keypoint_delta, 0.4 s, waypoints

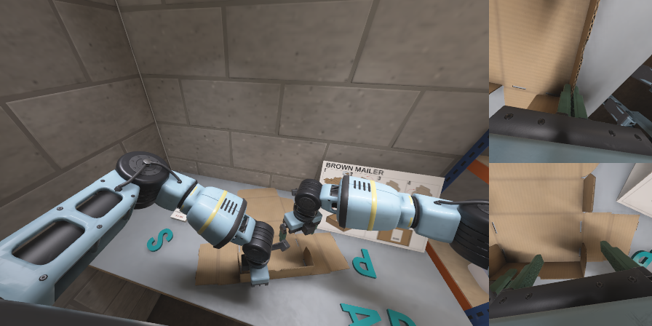R 189 550 325, 2 100 1, 95 -2 31, 109. L 37 603 221, 1 100 1, 10 1 -100, 3. Base. Camera 660, 0 58 81, 100 0 0

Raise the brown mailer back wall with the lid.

R512492523521499467477500534 L500513501500500502500500493
